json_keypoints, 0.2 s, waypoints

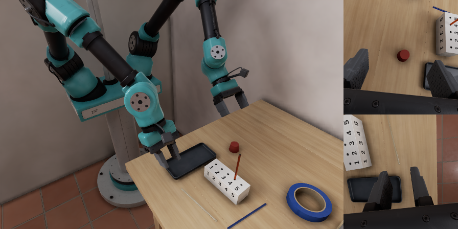R 756 -100 149, 45 11 -89, 6 -99 -10, 32. L 692 232 152, 74 -4 -67, 1 -100 8, 94. Camera 1126 -316 612, -69 43 -58, 56 83 -4
{"right": {"points": [701.7, -113.5, 255.5, 754.3, -74.5, 151.7, 757.2, -125.8, 146.7]}, "left": {"points": [602.3, 236.6, 231.6, 692.2, 174.7, 155.8, 690.9, 288.4, 147.2]}}

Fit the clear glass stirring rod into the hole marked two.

{"right": {"points": [732.8, -90.4, 220.4, 785.1, -54.5, 115.3, 790.3, -105.8, 113.1]}, "left": {"points": [625.6, 231.2, 223.1, 719.7, 168.4, 153.4, 710.5, 280.3, 133.6]}}
